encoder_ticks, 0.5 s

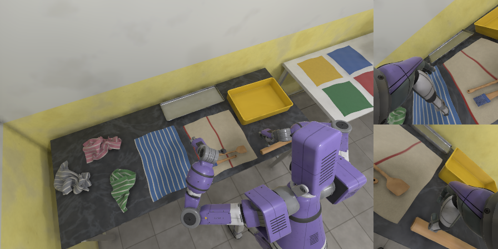R joints 100 57 -90 131 -131 80 -101, 416 -156 72, -20 0 -98, 98 -1 -20, 19, tips 17 23 106, 17 71 107, 6 43 74, -10 40 66. L joints 68 66 -15 126 65 -97 38, 461 301 258, 0 0 -100, -100 0 0, 96, tips 15 12 123, 21 -106 124, 4 -106 125, -12 -107 122. Torso joints 428. Base. Camera 98 532 1308, 45 -19 -87, -38 -92 0
3181,2699,1020,3543,556,2953,894,19,17,23,106,17,71,107,6,43,74,-10,40,66,2823,2796,1882,3477,2791,947,2484,96,15,12,123,21,-106,124,4,-106,125,-12,-107,122,428,0,0,2048

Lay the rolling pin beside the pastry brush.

3151,2927,1020,3575,592,2826,732,19,17,23,107,17,70,108,6,43,74,-10,40,66,2823,2796,1881,3476,2790,946,2484,96,15,12,123,21,-106,124,4,-106,125,-12,-107,122,428,0,0,2048
